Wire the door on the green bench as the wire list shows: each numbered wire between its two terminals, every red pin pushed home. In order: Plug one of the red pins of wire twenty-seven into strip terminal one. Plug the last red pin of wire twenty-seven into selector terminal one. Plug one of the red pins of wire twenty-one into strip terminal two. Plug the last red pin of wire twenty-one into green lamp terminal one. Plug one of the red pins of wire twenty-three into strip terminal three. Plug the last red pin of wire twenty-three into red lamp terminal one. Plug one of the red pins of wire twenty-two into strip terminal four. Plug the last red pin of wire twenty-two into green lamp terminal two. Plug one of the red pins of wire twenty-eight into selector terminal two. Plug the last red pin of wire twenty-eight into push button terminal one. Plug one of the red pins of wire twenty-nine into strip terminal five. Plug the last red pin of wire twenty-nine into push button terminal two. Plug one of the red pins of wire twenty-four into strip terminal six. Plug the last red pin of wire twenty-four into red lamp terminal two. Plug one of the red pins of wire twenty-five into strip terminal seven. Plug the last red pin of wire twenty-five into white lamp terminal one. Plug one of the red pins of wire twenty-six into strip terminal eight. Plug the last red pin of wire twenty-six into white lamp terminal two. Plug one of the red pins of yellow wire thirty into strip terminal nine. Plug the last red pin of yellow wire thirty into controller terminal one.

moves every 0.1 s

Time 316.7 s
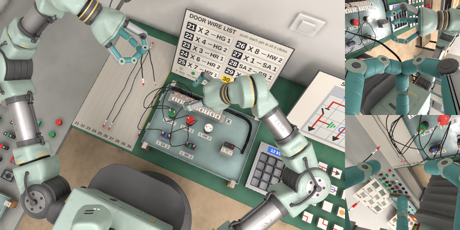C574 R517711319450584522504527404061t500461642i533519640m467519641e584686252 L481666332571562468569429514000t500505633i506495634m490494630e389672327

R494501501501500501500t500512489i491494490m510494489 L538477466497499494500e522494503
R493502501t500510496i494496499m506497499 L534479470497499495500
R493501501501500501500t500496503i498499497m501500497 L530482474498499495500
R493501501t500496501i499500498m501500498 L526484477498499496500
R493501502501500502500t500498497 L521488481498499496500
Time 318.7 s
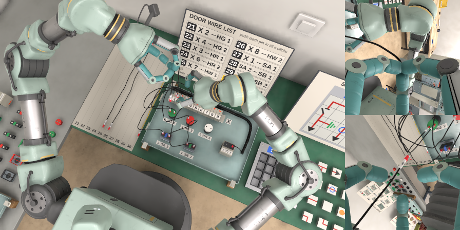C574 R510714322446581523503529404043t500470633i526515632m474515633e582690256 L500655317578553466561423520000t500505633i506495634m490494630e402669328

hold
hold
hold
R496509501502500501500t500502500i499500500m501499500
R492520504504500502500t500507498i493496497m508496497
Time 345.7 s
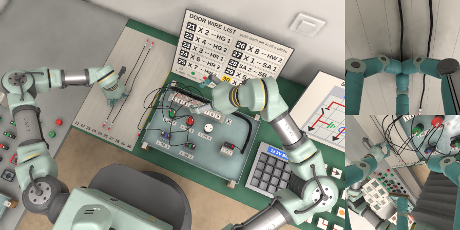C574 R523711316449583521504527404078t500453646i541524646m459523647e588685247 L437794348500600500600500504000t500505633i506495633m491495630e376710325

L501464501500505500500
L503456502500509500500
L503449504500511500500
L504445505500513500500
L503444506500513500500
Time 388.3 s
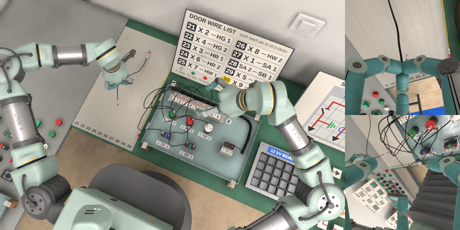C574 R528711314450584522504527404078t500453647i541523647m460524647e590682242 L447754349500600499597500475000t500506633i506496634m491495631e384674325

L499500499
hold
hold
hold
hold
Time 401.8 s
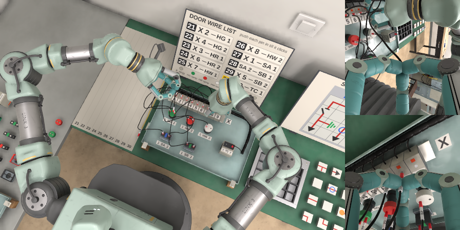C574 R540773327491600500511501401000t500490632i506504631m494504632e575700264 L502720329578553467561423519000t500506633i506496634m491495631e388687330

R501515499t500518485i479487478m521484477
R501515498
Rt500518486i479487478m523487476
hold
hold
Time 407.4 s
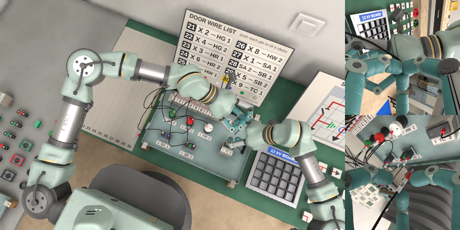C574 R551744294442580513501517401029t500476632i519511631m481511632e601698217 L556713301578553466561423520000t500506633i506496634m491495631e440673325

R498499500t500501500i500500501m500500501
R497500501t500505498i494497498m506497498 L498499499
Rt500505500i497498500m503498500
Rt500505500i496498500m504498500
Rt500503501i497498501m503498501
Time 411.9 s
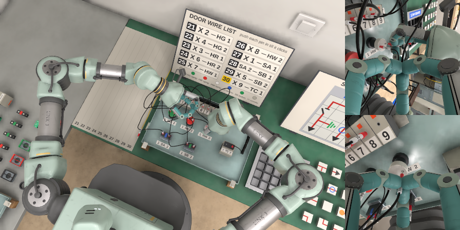C574 R537771308487599503511504401000t500491632i505502632m493505632e586697251 L520750321578553466561423520000t500506633i506496634m491495631e405703333

R498504498 L499498499t500510500i509496499m495497502
R500504499m516485483 Lt500510500i509495500m495497502
R500506499t500514490m517485482
R500509499t500515488i482492482m519484479 L497497500e500500500
R500512499t500517486i480491479m521483476 L489492504e491497499
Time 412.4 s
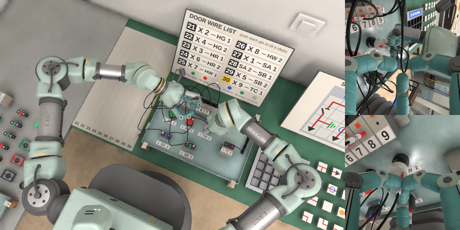C574 R537772308487599503511505401000t500490632i505503631m492505632e586698251 L519749321578553466561423520018t500517633i515491633m485492633e405703334

R501515498500500500500t500518485i479490478m522482474 L478485509e480493498
R500515498m522482475e499509502 L465482514497497502500e468488496
Ri480488478m524486476e499508502 L457485517495493505500e463487494
R500511498 L456491517492488508500e462484492
L461497516490485510500
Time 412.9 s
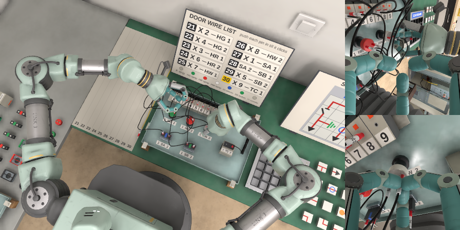C574 R537774308486599504511506401000t500491632i505503631m492505632e586699251 L505744327578555470563427528019t500518633i515491633m485492633e392697331

L465505513489484511500
L468508512488484511500
L469509512489484511500
L470509512489484511500
L470508512489484511500
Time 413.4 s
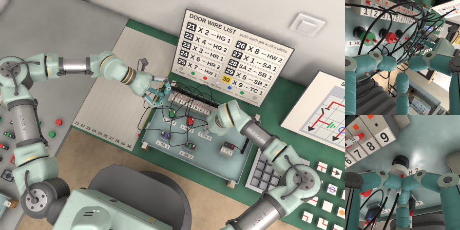C574 R537774308486599504511506401000t500491631i505503631m492505632e586699251 L490747333574563478563445555019t500518633i515491633m485492633e381691328

L470508512489483511500
L470509512489483512500
L470509511489484512500
L471509511488484511500
L472509511489484511500e493488495
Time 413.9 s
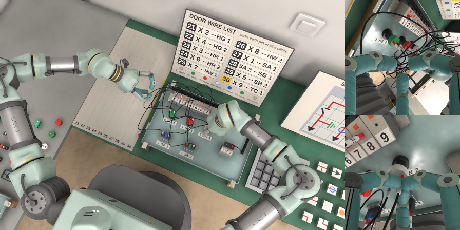C574 R537774308486599504511506401000t500491631i505503631m492505632e586699251 L476751338568572485553466578019t500518633i515491633m485492633e374686324

L474511510489484511500e495490496
L476511509489484512500e495495497
L479512508489483511500e495503498
L481513507489483511500e498506500
L484514506489484511500e503503502
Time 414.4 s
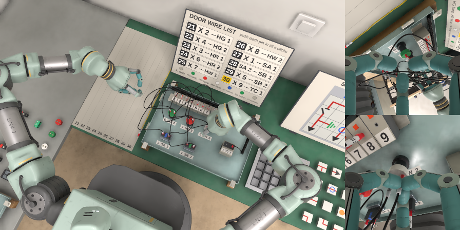C574 R537774309486599504511506401000t500491631i505503631m492505632e586699251 L465757343559580488535489593019t500518633i515491633m485492633e371684323

L487516505489484512500e507503504
L492518503489484512500e510506506
L497520500489483511500
L503522498489483511500
L507523496489484511500e523506511
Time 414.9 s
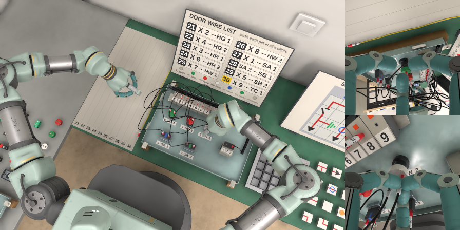C574 R537774309486599504511505401000t500491631i505503631m492505632e586699251 L461766344548587487510510599019t500518633i515491633m485492633e375686325

L509524496489484511500e526510512
L508523496490485510500e522511510
L505515497494490507500
L503506498
L501501499499499501500
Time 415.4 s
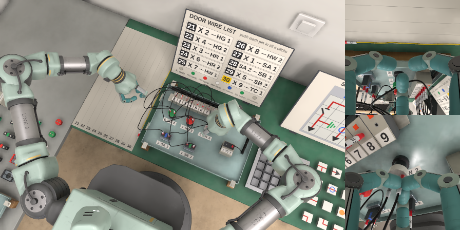C574 R537774309486599504511505401000t500491631i505503631m492505632e586699251 L464774342539591483490522597019t500518633i515491633m485492633e383689328

hold
hold
L502500500503507502500t500504500i503498500m496498500
L503502500505514503500t500512501i511494500m489494500
L504504500507520505500t500516504i517490507m483490507
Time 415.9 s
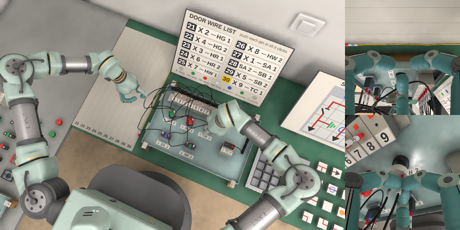C574 R537774309486599504511505401000t500491631i505503631m492505632e586699251 L464775342536592483496520598028t500522633i518489633m481489633e385688329

L504505501507521505500t500518511i521488513m480488513
L504504500507521505500t500518512i517491512m483490512
L504504501507520505500
L504504500508520505500
L504505500508520505500t500502501
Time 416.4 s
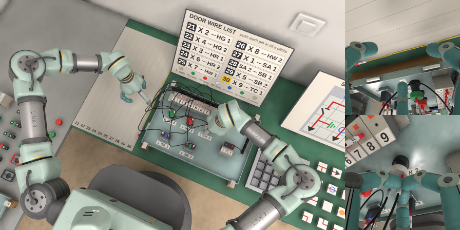C574 R537774309486599504511505401000t500491631i505503631m492505632e586699251 L465777343523596484526510596077t500546647i541477647m459476646e394687331

L504504500507521505500e519504504
L504505500507520506500t500501500
L505505499507520506500
L505506499508520505500
L506506499507520505500e518501502
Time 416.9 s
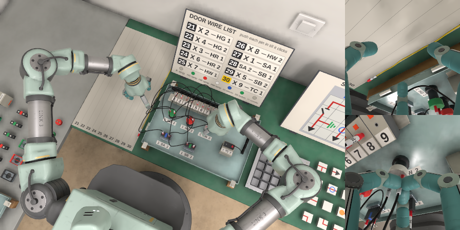C574 R537774309486599504511505401000t500491631i505503631m492505632e586699251 L467780343512599488551504586078t500547647i541477647m459476646e402686332

L506507498507519505500e518507503
L508507498506517504500
L508506497505515504500
L508506497504511503500
L508506496503509502500
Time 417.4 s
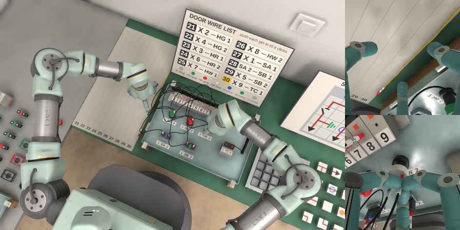C574 R537774309486599504511506401000t500491631i505503631m492505632e586698251 L470783342503600496573501568078t500547647i541477647m459476646e409688333

L508506496502506501500
L508506496502506501500
L507507497502505501500
L506509497502504501500
L504512498501503501500
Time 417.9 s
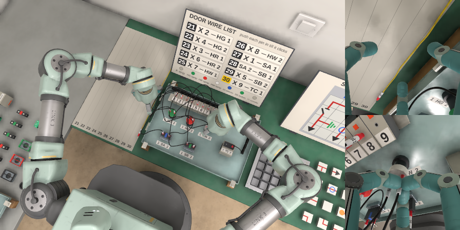C574 R537774309486599504511506401000t500491631i505503631m492505632e586698251 L473787341501600499579500561078t500547647i541477647m459476646e414689333

L503515498
L501517499
L499517500
L494511502e495514501
L490505504e489513501
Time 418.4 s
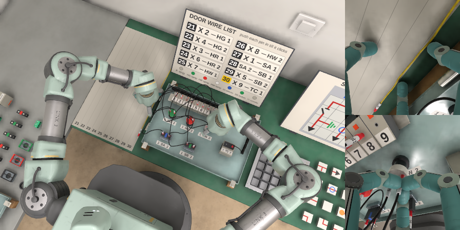C574 R537774309486599504511506401000t500491631i505503631m492505632e586698251 L473793341500600500580500560078t500547647i541477647m459476646e416694334

L485501506e485510501
L482501507i502499500
L482500507i502498500m501500500
L484499507
L488493504
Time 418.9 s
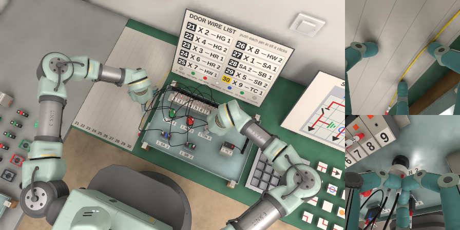C574 R537774308486599504511506401000t500491631i505503631m492505632e586698251 L466793344500600500580500560078t500547647i540477646m459477646e409695334

L494488502t500496498i497502498m504502499
L500488500t500490493i490506490m510506490
L502494499t500488489i489506489m510506489
L503498499t500488489i489506490m511506489
L503499499t500490493i490506495m510506494
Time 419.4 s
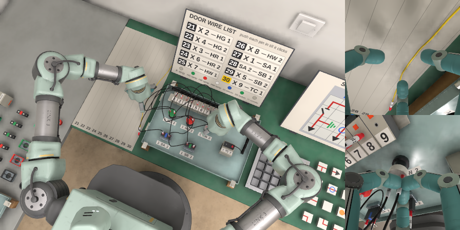C574 R537774308486599504511506401000t500491631i505503631m492505632e586698251 L465790344500600500580500560051t500533636i529483635m471483636e407693334

L503499499i491506497m509505497
L503500498i492505499m509505499
L503500498t500498499m505503499
L503500498t500495500i495503500m505503500
L503499499t500493500i496502500m504502500
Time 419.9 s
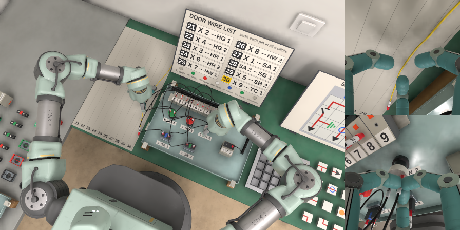C574 R537774308486599504511506401000t500491631i505503631m492505632e586698251 L466791344500600500580500560030t500526633i518490633m482489632e408693334

L503499499t500495500
L503499499t500496500
L503499498t500499500
L503500498t500493496i490506493m510506494
L503500498t500497500i499500500m500501500
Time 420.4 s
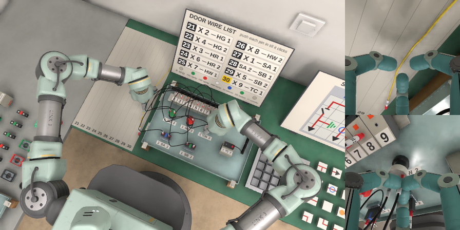C574 R537774308486599504511506401000t500491631i505503631m492505632e586698251 L468791343500600500580500560016t500518632i513493632m487492632e409694334

L503500498t500495497i494504496m506503496
L503499499t500501502i505497503m496497503
hold
hold
Li502499501
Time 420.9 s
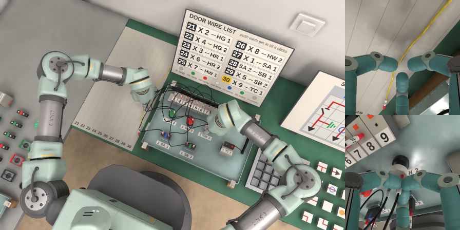C574 R537774308486599504511506401000t500491631i505503631m492505632e586698251 L469791343500600500580500560017t500516633i514492632m486492633e410694334

Lm499500500
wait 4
L501500500
hold
hold
hold
L500504499
L500509499
